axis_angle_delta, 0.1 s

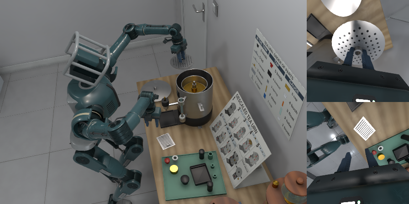R 346 -121 200, 1 0 -100, 98 -17 1, 43. L 529 357 255, 15 -9 -99, 58 81 1, 25. Base. Camera 518 -1146 1432, -10 69 -71, 99 2 -11

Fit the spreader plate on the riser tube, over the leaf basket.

right position: 0.0 0.0 0.0
left position: 1.0 -4.1 4.8; rotation: 0.00 0.00 -1.00 3.0; gripper: 1.4
base: 0.0 0.0 0.0
